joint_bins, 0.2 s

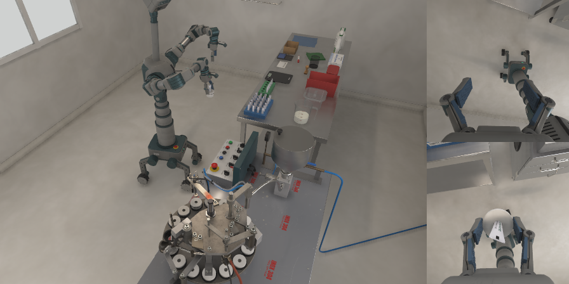R joints 130 34 -102 115 -76 87 -83, 444 -109 147, 25 -8 -97, -32 -95 0, 59. L joints 139 60 -105 112 119 -104 53, 393 292 209, 0 0 -100, 0 -100 0, 96. Torso joints 297. Base. Camera 852 -1952 1297, -15 74 -66, 98 20 -1

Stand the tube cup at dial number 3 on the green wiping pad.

128 128 128 128 128 128 128 131 128 128 128 128 128 128 128 255 128 128 165 129
